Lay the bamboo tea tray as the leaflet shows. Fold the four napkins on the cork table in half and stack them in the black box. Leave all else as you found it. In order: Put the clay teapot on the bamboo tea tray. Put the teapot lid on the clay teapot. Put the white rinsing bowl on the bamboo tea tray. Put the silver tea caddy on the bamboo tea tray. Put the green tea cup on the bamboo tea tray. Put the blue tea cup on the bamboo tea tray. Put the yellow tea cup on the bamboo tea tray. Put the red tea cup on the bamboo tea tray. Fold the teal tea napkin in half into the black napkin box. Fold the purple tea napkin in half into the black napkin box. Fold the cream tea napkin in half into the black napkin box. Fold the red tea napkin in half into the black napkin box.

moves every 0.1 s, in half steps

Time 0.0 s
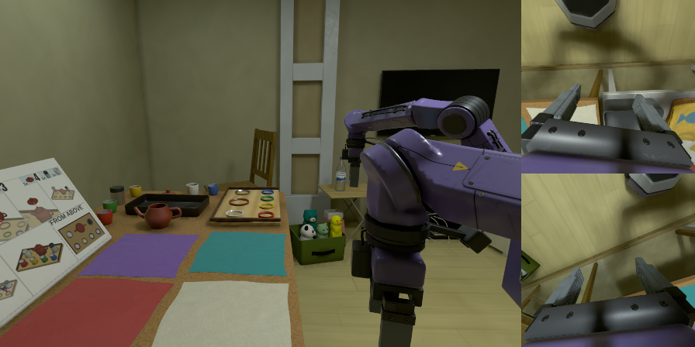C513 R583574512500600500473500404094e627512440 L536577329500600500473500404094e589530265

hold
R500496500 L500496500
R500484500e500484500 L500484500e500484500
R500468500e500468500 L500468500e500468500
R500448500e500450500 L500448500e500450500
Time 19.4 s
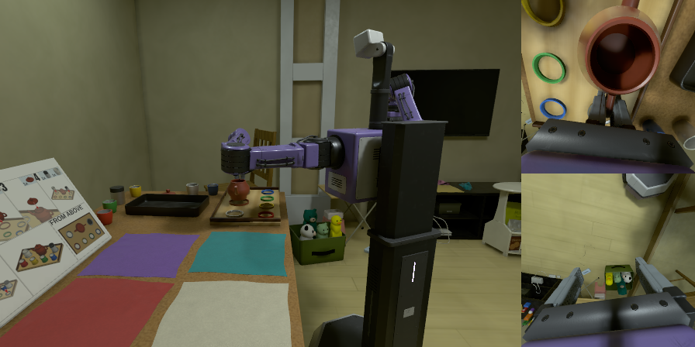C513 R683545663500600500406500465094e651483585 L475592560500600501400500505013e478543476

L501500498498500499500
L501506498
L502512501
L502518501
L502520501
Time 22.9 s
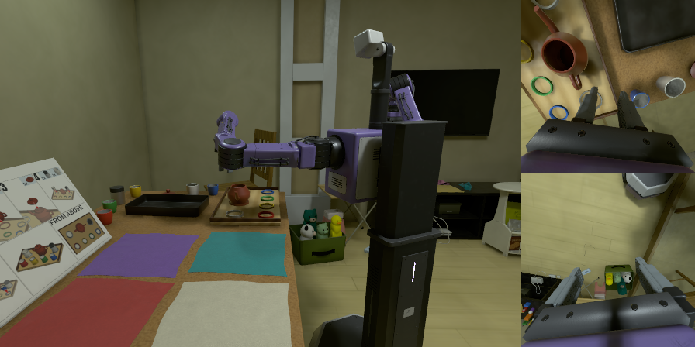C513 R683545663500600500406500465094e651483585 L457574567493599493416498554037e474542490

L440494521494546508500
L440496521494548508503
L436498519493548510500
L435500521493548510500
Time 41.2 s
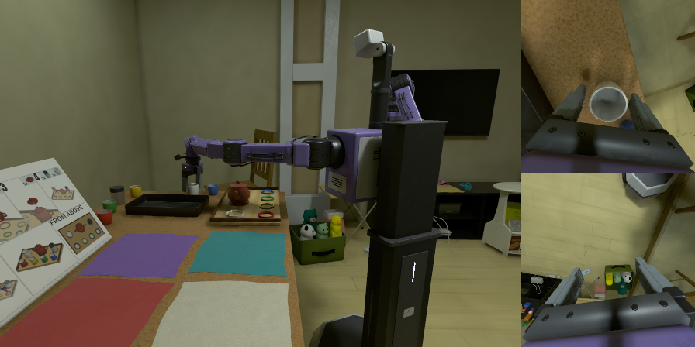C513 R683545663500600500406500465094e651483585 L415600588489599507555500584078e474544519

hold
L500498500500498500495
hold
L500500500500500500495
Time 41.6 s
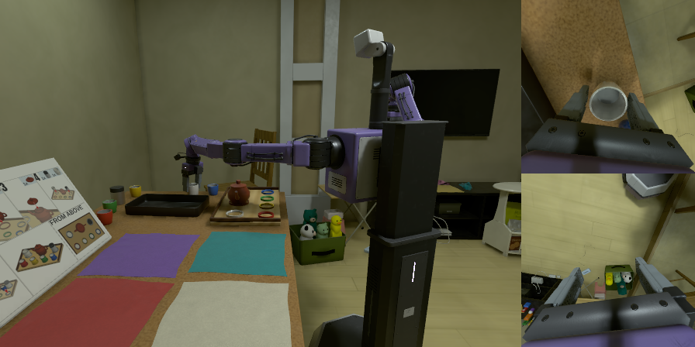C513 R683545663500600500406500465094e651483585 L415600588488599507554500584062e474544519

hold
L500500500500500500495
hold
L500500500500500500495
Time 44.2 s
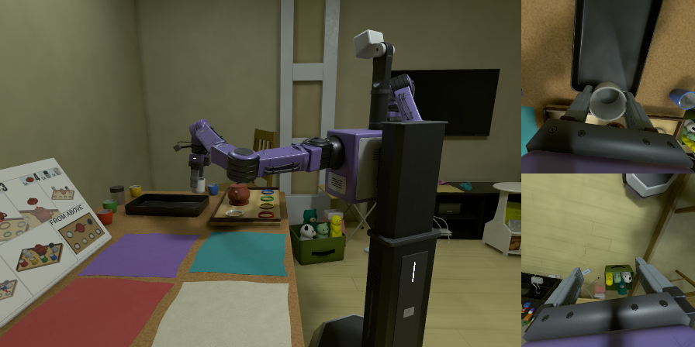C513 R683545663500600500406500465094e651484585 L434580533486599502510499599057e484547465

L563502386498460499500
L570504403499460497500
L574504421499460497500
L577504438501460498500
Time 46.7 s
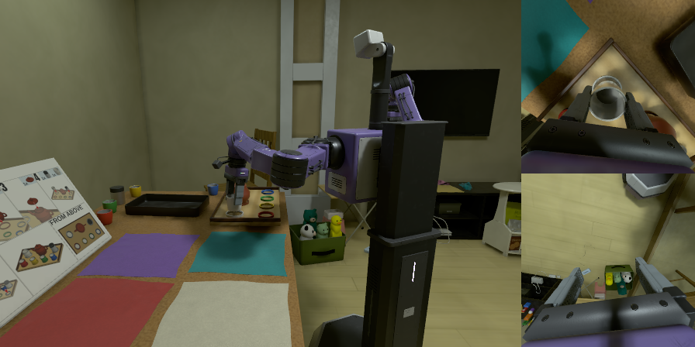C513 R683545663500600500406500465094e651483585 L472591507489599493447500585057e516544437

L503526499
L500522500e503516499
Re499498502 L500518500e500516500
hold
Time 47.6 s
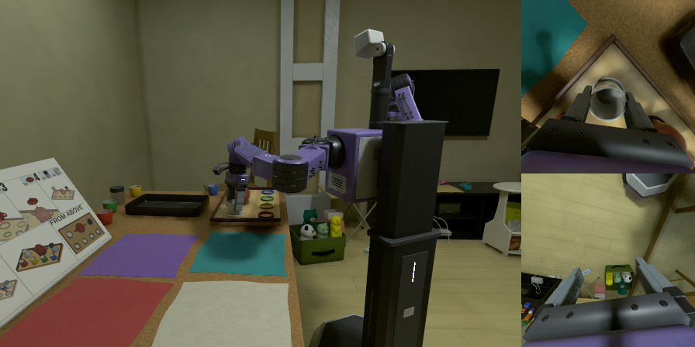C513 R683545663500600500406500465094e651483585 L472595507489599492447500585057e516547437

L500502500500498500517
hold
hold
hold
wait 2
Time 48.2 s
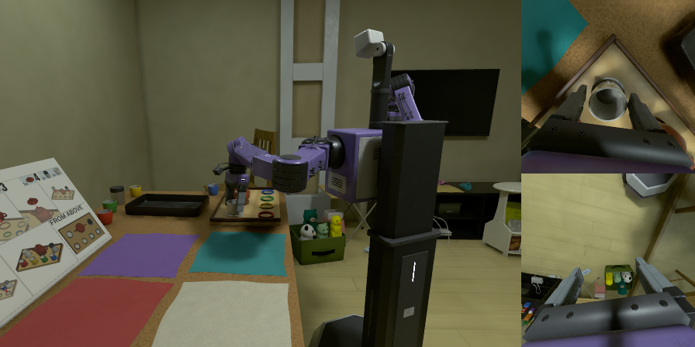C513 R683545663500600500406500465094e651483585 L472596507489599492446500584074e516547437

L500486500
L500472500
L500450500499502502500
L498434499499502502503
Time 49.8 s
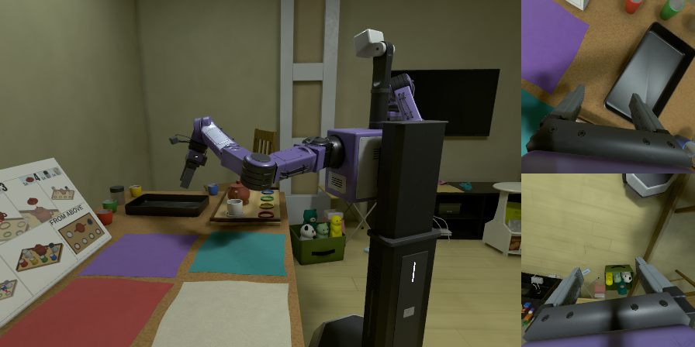C513 R683545663500600500406500465094e651483585 L424573510460591491476498597080e495549451

L352498525493526535500
L353502528494526538500
L353506533495524540500
L356510536497524541500
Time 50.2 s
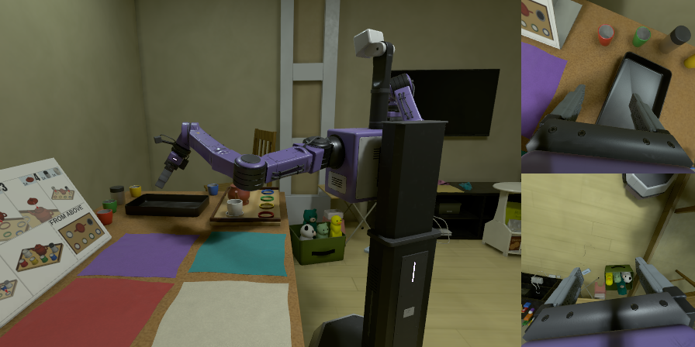C513 R683545663500600500406500465094e651483585 L401573515444583495488498599080e489551458

L356512539497524541500
L358514540499524542500
L358514540498522544500
L360514541498522544500
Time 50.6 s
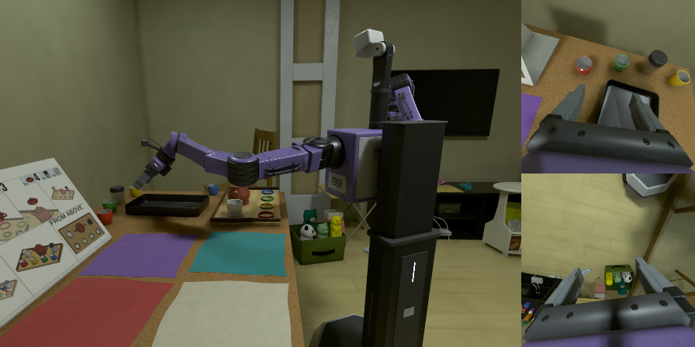C513 R683545663500600500406500465094e651483585 L380576521428569502500498600080e484550465

L373512538498522539500
L388510535498520535500
L414508528499516529500
L438506520498512521500
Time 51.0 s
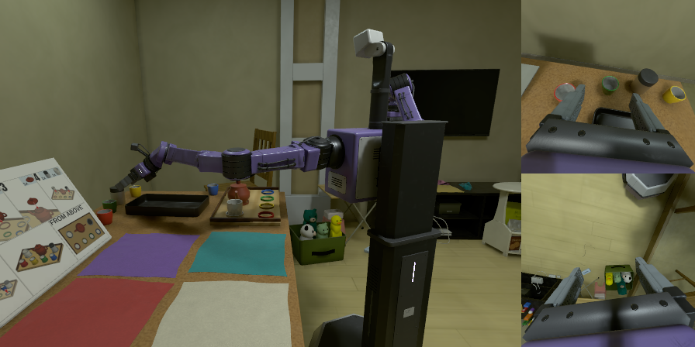C513 R683545663500600500406500465094e651483585 L363577526418556509510499599080e479547474

L463504510
hold
hold
L497498501501500503500
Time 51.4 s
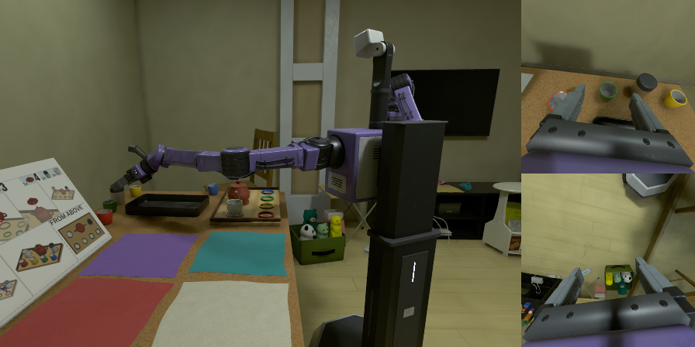C513 R683545663500600500406500465094e651483585 L360578527416553510512500599080e478546477

hold
hold
hold
B501500500
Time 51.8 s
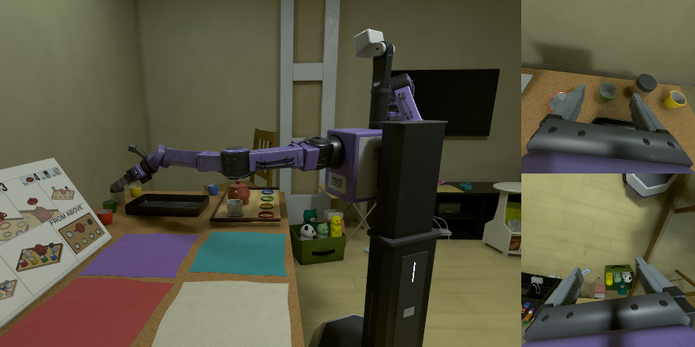C513 R683545663500600500406500465094e651483585 L360578527415552510512500599080e478546477

B509500500
B523500500
B540500500
B552500500
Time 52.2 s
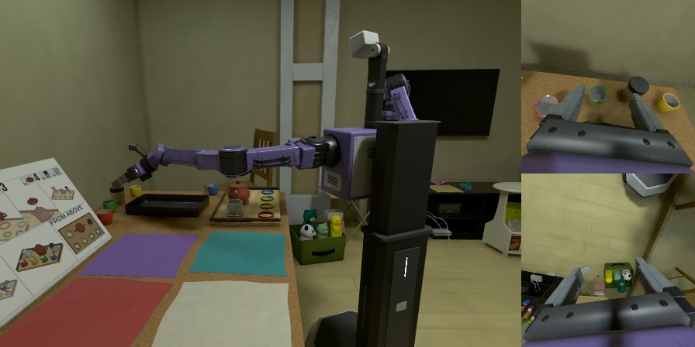C513 R679545672500600501406500465094e649483593 L356577536415552511512500599080e475546484

B557500500
B555500500
B546500500
B533500500
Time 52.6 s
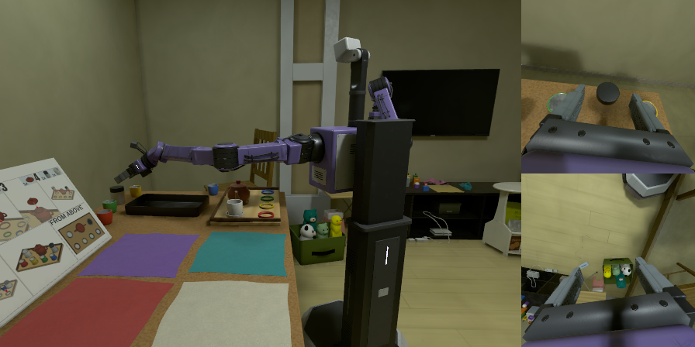C513 R671546693500600500406500465094e641483613 L348578557416553510512500599080e467546505

B516500500
hold
hold
hold
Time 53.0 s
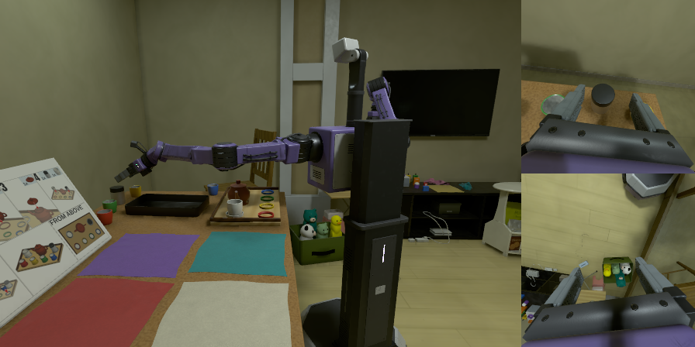C513 R671545694500600500406500465094e639483617 L348577558415552510512500599080e466546509

hold
hold
hold
hold
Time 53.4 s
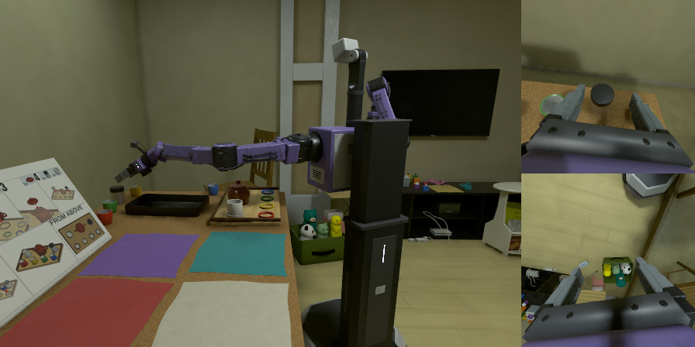C513 R671545695500600500406500465094e640483617 L348578559416552510512500599080e466546509

hold
hold
hold
L494510499
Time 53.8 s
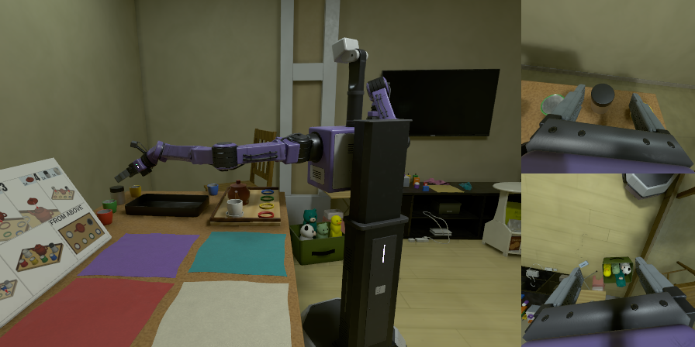C513 R671545694500600500406500465094e640483617 L348578559416552510512500599080e466546509

L487522498
L479542496
L473556495
L469562495
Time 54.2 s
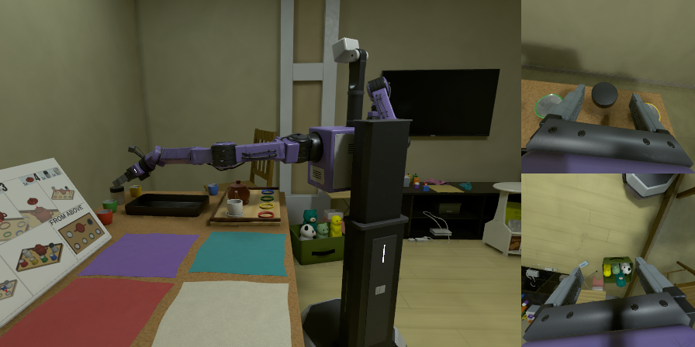C513 R671545694500600500406500465094e639483617 L345584558416553510512500599080e465546512

L466562496501500498500
L466556496
L467546499498500499497
L469536500
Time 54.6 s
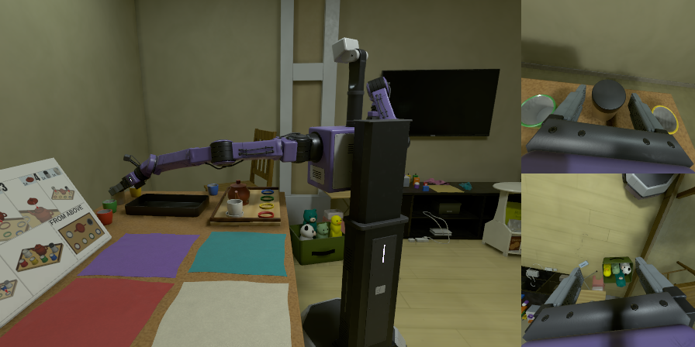C513 R671545694500600500406500465094e640483617 L339592558416553510512500599077e462546520

L472526502
L481516502
hold
hold
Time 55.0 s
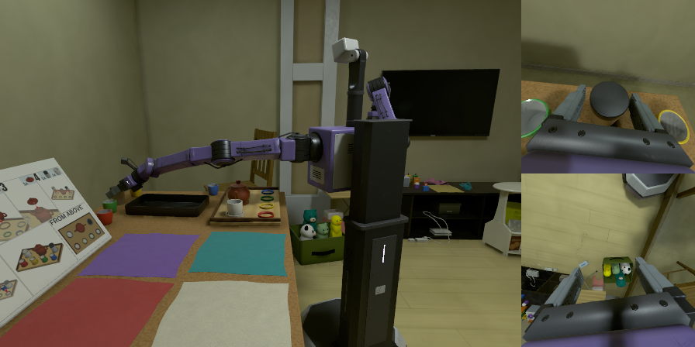C513 R671545694500600500406500465094e640483617 L336595558416553510512500599077e461547528

hold
hold
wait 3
L500500500502500501494
hold
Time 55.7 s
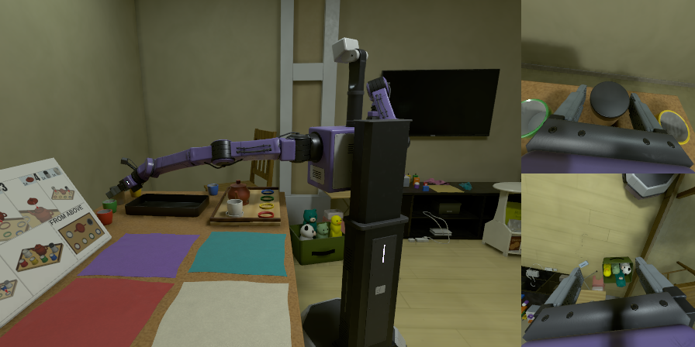C513 R671545694500600500406500465094e639483617 L336595558416553510512500599071e461547529

L500500500500500500494
hold
L500498500500500500494
hold
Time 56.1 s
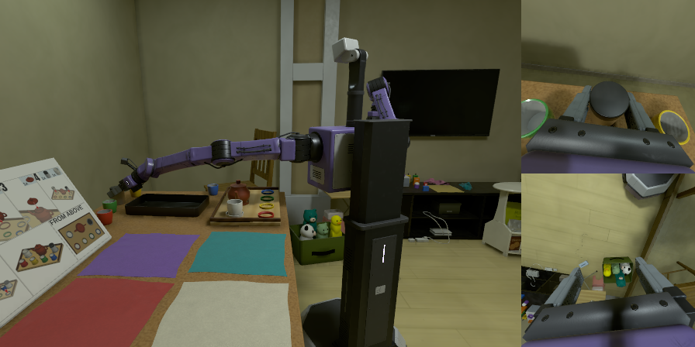C513 R671545694500600500406500465094e639483617 L336595558416553510512500599059e461547529

L500498500500500500494
hold
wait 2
L500500500500500500494
hold
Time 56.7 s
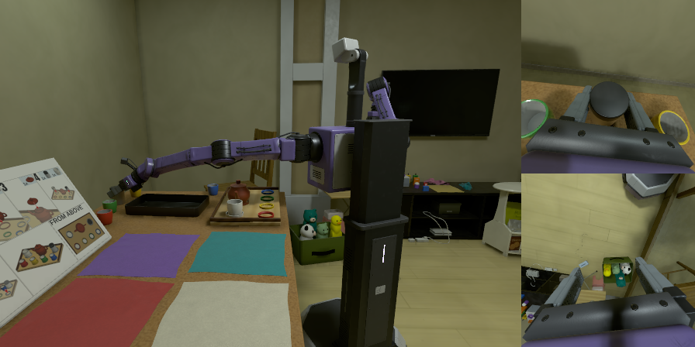C513 R671545694500600500406500465094e640483617 L336595558416553510512500599058e461547529

hold
hold
L504488500
L507476499
L510456498
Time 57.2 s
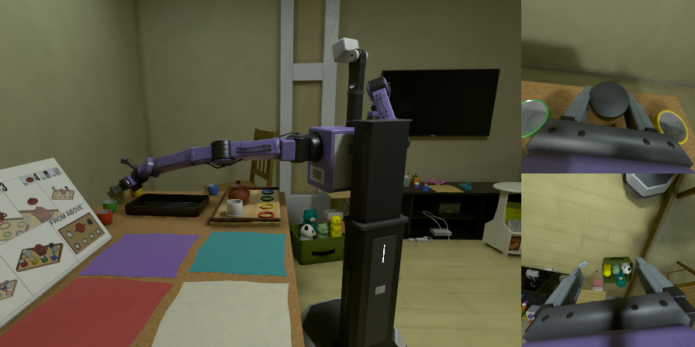C513 R671545694500600500406500465094e640483617 L337594558416553510512500599058e461546528

L514442498
L521430502
L530426507500496500500
L550430512500490500500
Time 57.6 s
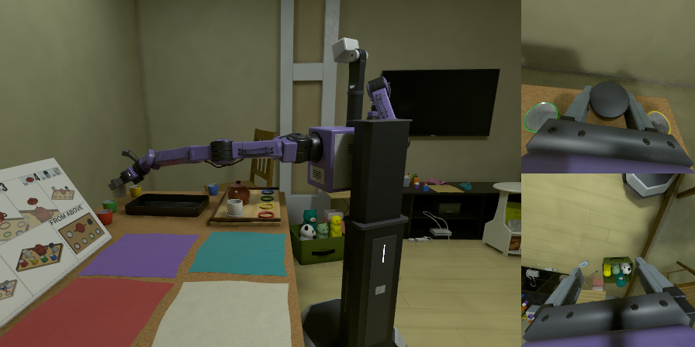C513 R671545694500600500406500465094e639483617 L339585558416553510512500599058e462545520

L569438519500482500500
L593450530502474501500
L609462538501468503500
L620472541501464503500
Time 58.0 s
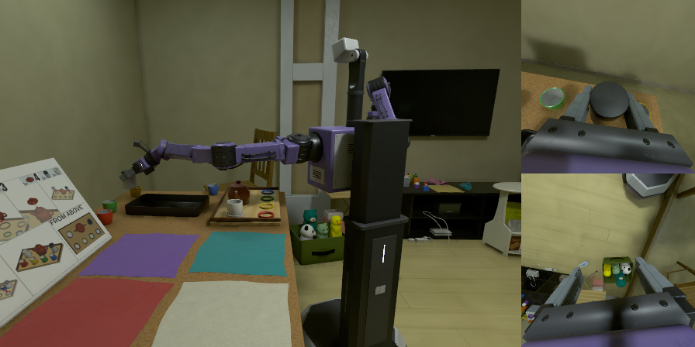C513 R671545694500600500406500465094e639483617 L351577562416554501501500600058e465546511

L624480543499462502500
L626484544500460500500
L627486545500460500500
L629486546500460500500
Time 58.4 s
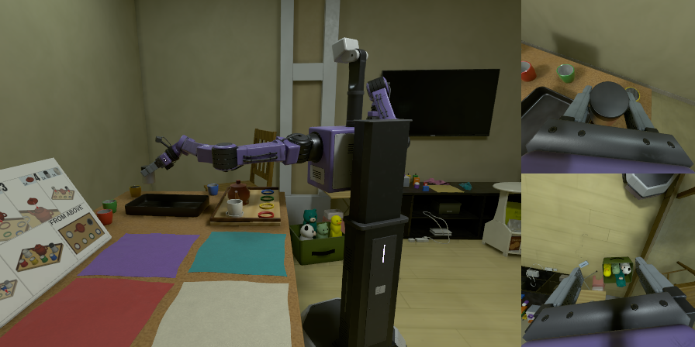C513 R671545694500600500406500465094e639483617 L370574568417553484481499598058e466547509

L630488544498462499500
L631492542498462499500
L632494541498462499500
L632498536498460499500
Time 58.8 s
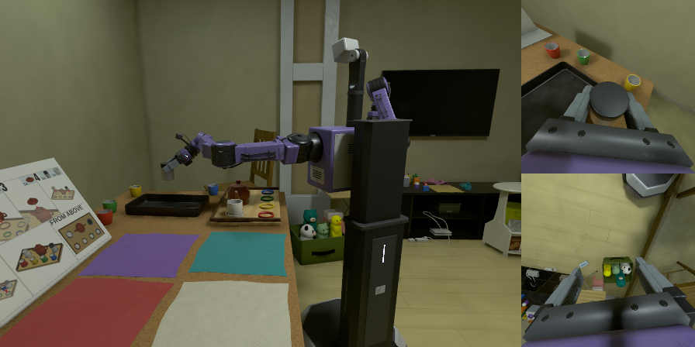C513 R671545694500600500406500465094e639483617 L390572575421553468462499593058e464545514

L627498533498462499500
L603500526498470499500
L576502519498478499500
L552504513499484497500
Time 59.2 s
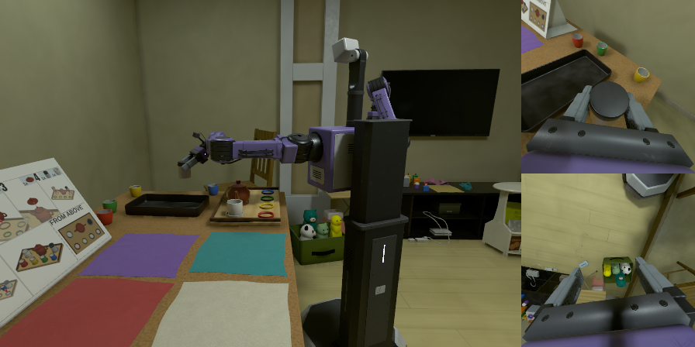C513 R671545694500600500406500465094e639483617 L407572579428552455447499585058e462542521

L540506509499486497500
L537504508499488497500
L537504512
L538502513500492500500e501474521
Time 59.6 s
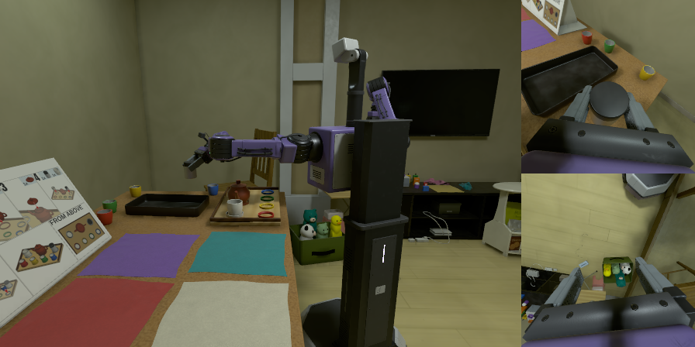C513 R671545694500600500406500465094e639483617 L413572580431553450442500581058e462541524

L552504513500486500500e502440530
L575504516500478500500e508400549
L598504514500470500500e522366572
L614502509500464500500e540346588
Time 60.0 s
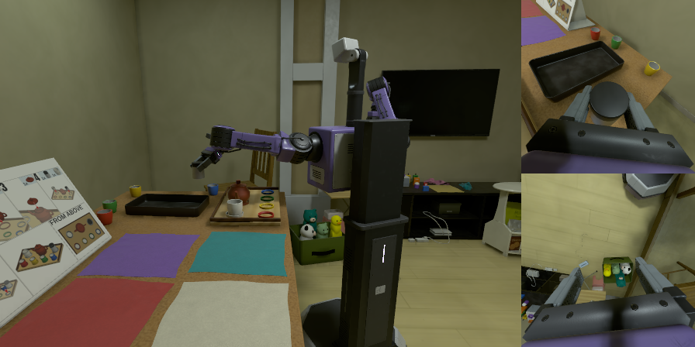C513 R671545694500600500406500465094e639483617 L423574584435553446436500577058e462530531

L622504507500460500500e558344602
L626506508500458500500e570362608
L627510511500458500500
L629512516501460498500
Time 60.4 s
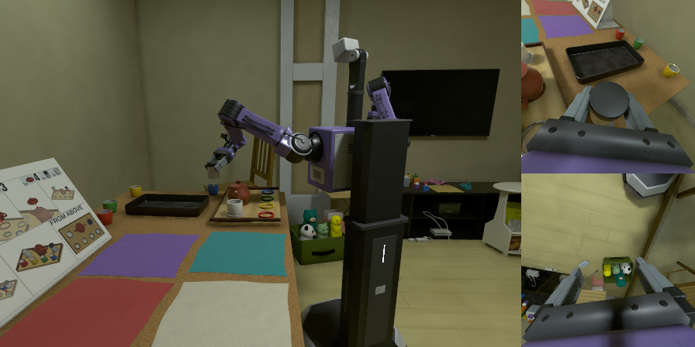C513 R671545694500600500406500465094e639483617 L441574585447553433421499562058e471508547

L632514518501462498500
L633516521501462498500e565456587
L631516520499464497500e562468581
L622516520499466497500e556478571
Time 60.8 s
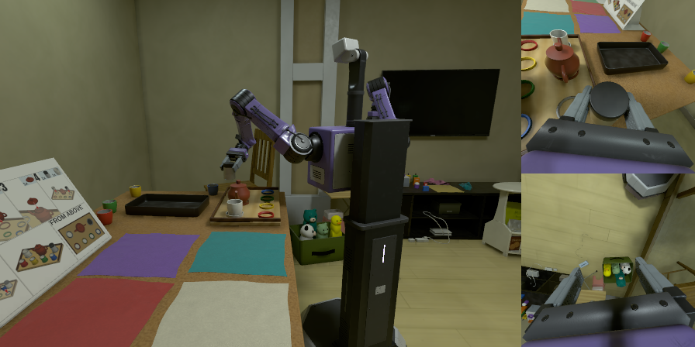C513 R671545694500600500406500465094e639483617 L460576588461553424411499545058e481499560

L605514518499470497500e549484559
L580510514501478498500e536490543
L555508510501484498500e524496528
L533506506
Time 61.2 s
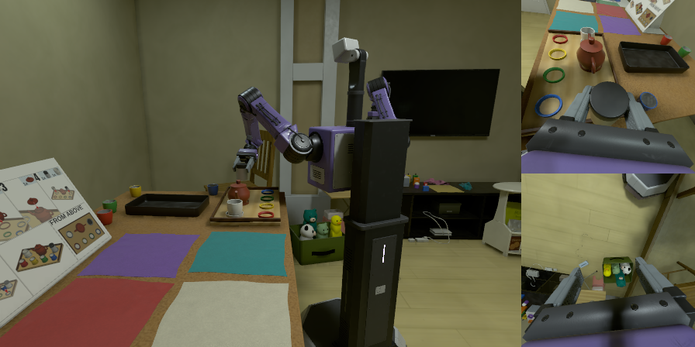C513 R671545694500600500406500465094e639483617 L474578590472553420405499533058e488497567

hold
hold
hold
hold
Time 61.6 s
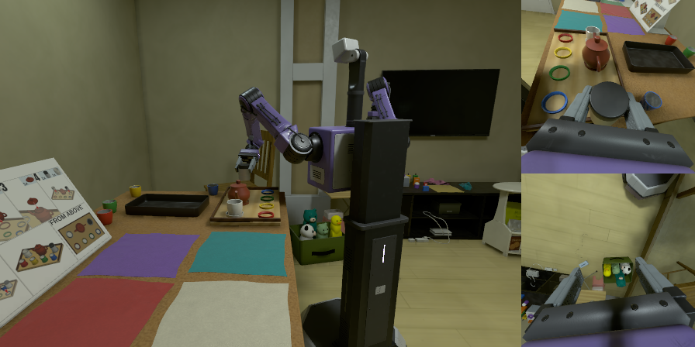C513 R671545694500600500406500465094e640483617 L476578590474553419405500531058e489497568

L499502488
L499506475
L498512456
L497516440
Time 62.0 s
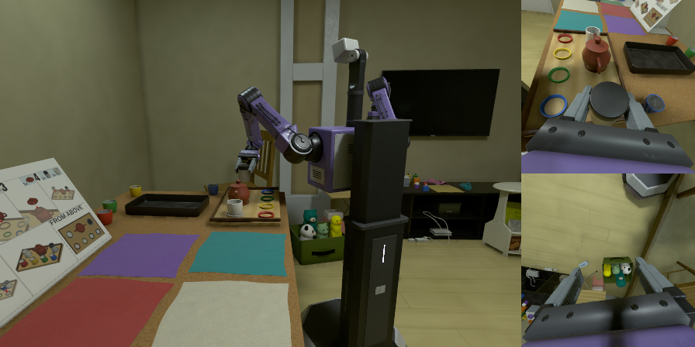C513 R671545694500600500406500465094e640483617 L476579587474553420405500531058e487497566

L495520430
L497522431e469506450
L497526440e469512459
L498528456
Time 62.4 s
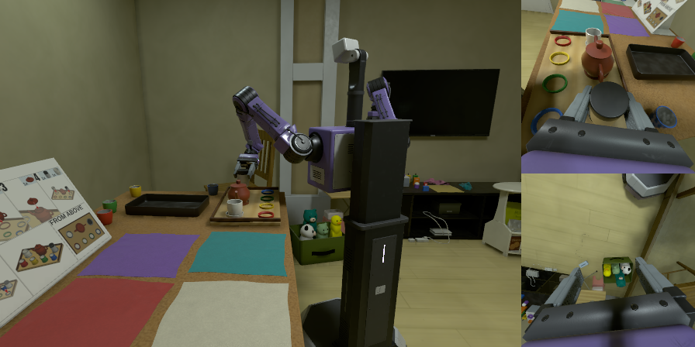C513 R671545694500600500406500465094e640483617 L475583576474553420405500531058e483497559

L498528472498498499500
L500526487
L500520496
L501510498500500500500
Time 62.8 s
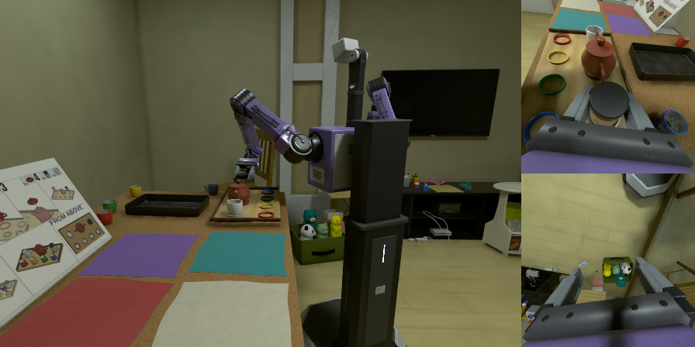C513 R671545694500600500406500465094e640483617 L475587574475553419405500530058e480500558

L500504500
hold
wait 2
L499504502
L499506502
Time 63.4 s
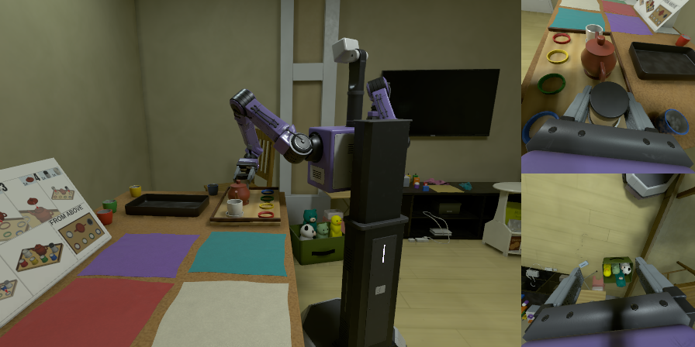C513 R671545694500600500406500465094e640483617 L475587574474553419405500530058e480500558

L497510501
L498512499
L498514499502500501500
L500514500
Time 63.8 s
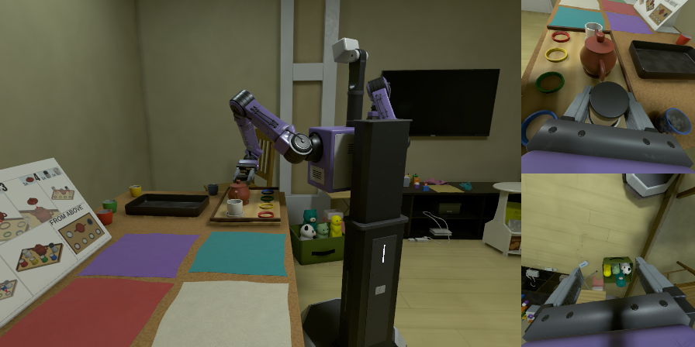C513 R671545694500600500406500465094e640483617 L475589574474553419405500530058e480501559

L502512501
L500510500
L500506500
hold
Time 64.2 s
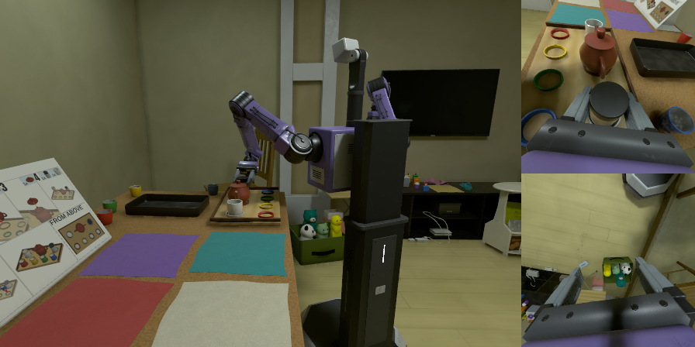C513 R671545694500600500406500465094e640483617 L475591574474553419405500530058e479502560

hold
L501502498500500500518
hold
hold
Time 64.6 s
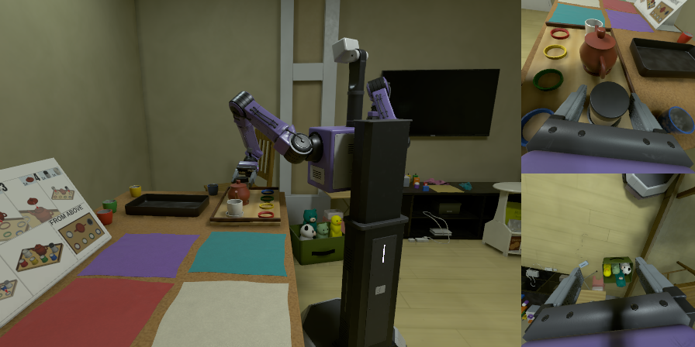C513 R671545694500600500406500465094e640483617 L475591574474553419405500530076e479502560

L500500500
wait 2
L501488503
L502474505e507488495
L503454511e516474490
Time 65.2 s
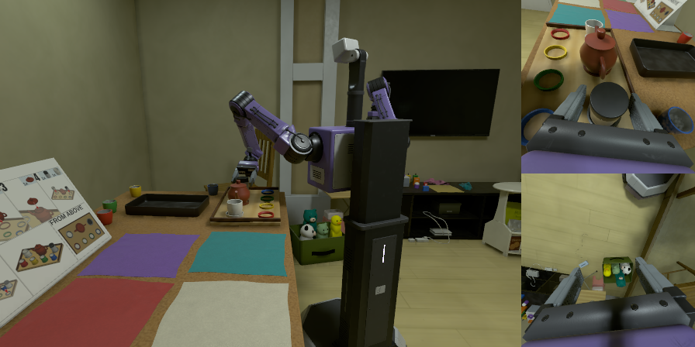C513 R671545694500600500406500465094e640483617 L475590574474553419405500530076e480501559

L505438516e525464490
L505426521e534456490
L499420520500502500500e538456488
L475422514500510500500e528462476
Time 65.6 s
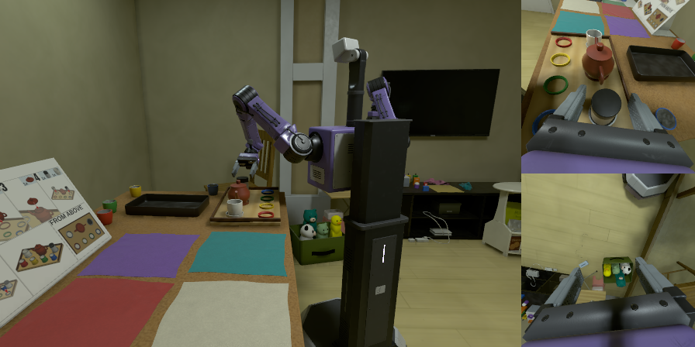C513 R671545694500600500406500465094e639483617 L476580577474553420405500531076e484496558

L444428507500518500500e511476461
L407444497498530499500e482498443
L380462488498538499500e459520427
L363476482497542501500e443540414
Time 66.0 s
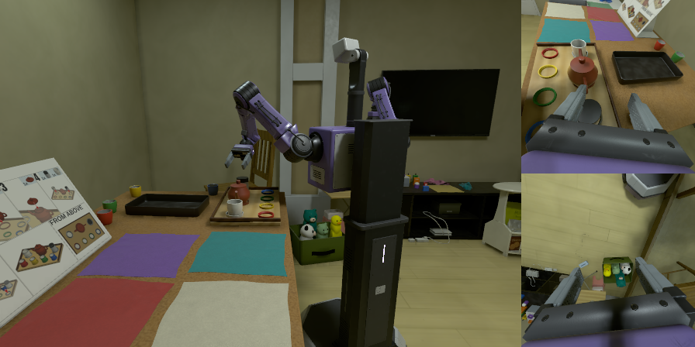C513 R671545694500600500406500465094e640483617 L465570578465554423409500542076e483494550

L355484480499546502500e445544409
L354486479499546502500e452548406
L358486479499546502500e459550405
L382490480499538502500e468546418
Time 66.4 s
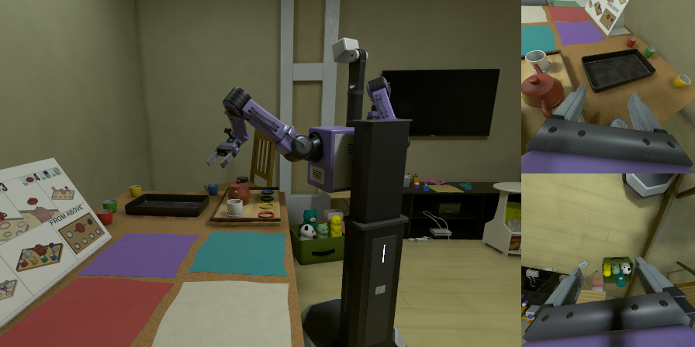C513 R671545694500600500406500465094e640483617 L443567574448554433421500562076e475500536

L411496481499530502500e508492463
L430498487499524502500e548440507
L440498490499520502500e564420528
L444496491499520502500e565426531
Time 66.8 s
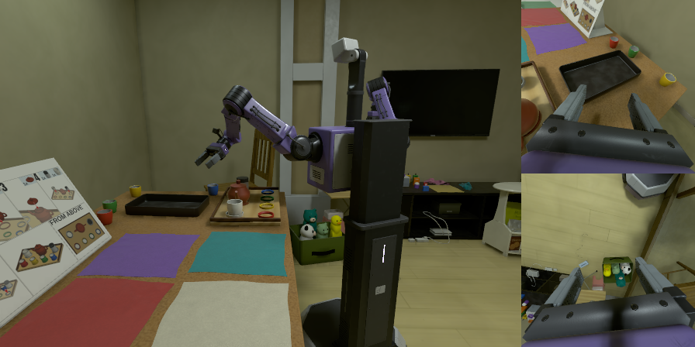C513 R671545694500600500406500465094e639483617 L430567572439553441430500572076e478497533

L428498483502524501500e560438528
L402500472502530501500e558446523
L379504460500536500500e548458516
L371508454500540500500e532474507
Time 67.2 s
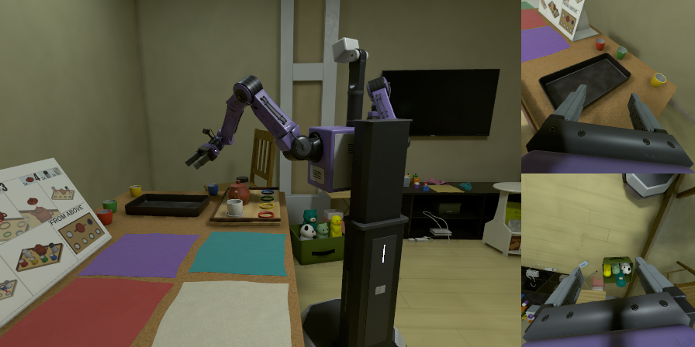C513 R671545694500600500406500465094e639483617 L417567568432553450441500580076e487488537

L370512447500540500500e514488498
L373518441500538500500e503498499
L376524434500534500500e495504509
L381530430500532500500e489510521
